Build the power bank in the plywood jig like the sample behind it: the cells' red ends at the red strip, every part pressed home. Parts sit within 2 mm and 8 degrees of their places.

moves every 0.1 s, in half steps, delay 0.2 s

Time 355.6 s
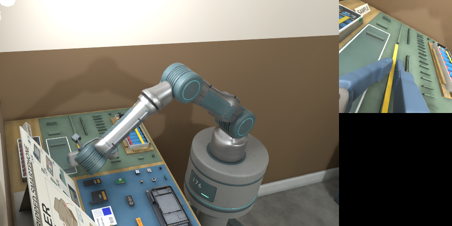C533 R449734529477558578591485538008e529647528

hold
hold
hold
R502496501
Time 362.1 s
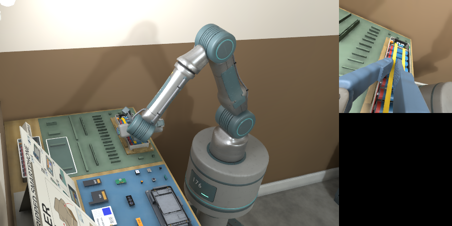C533 R488727566482559579593485533007e554619550

hold
hold
R503490502497500501500
R503482502493498500500
R497484501481496501500
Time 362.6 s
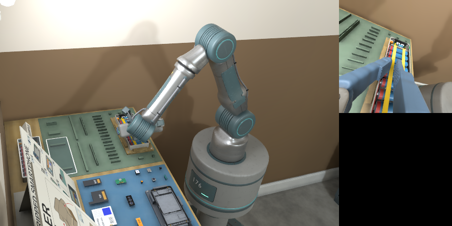C533 R488727566482559579593485533011e554619550

R492492498467496502500
R489496499459496505500
R492496498461498507500
R495496497476498504500
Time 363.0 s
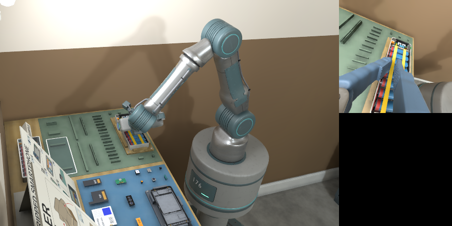C533 R487725566480569569593491536011e560615556

hold
hold
hold
R504496502
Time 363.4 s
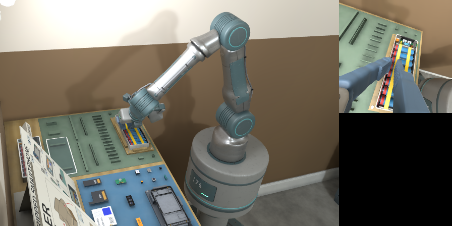C533 R485724565477580555592500539011e566612562

hold
hold
hold
R502506501
R504514502
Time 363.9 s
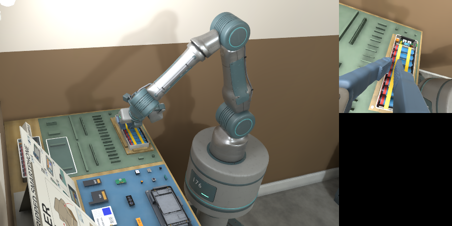C533 R485724565477580555592500539011e566612562

R503518503
R501518503
R500520504
R500524506498502499500
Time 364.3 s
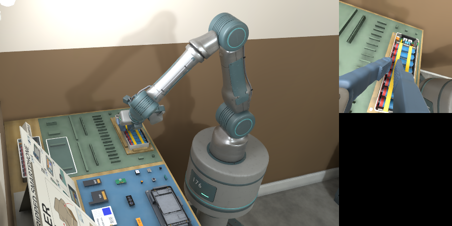C533 R485727565477580555592500539011e565612561

R500526506
hold
hold
R501508503
